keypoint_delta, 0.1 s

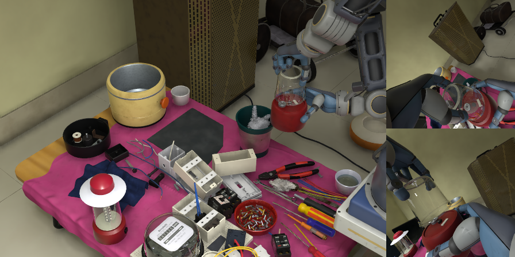R 224 828 1083, -86 14 -49, -50 -6 86, 81, tips 12 -11 103, 17 85 105, 3 84 106, -11 84 103. L 217 729 1077, 0 100 0, 63 0 -78, 56, tips 13 -8 105, 20 -76 106, 6 -76 105, -8 -37 47. Camera 1300, -2 63 77, 100 2 0

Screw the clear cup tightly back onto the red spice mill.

R500499500494501511506502490t500528502i500475502m501488500r500492501 L502506500492500512506500486t502465491i499516500m500521496r500500500
